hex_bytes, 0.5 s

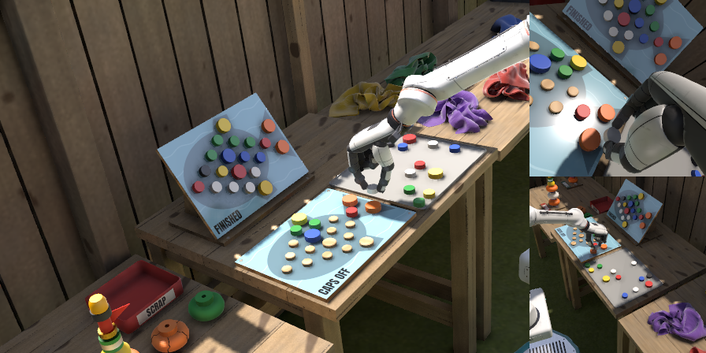R 144 870 1485, 0 100 3, -82 -1 57, 12, tips 21 43 176, 22 89 178, 10 64 89, -15 61 80, -31 59 72. Base. Camera 1764, -8 47 88, 99 16 0

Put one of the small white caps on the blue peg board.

DD77C98457FA80C40FFFF800800800800800800800800800800800800800800800800800800
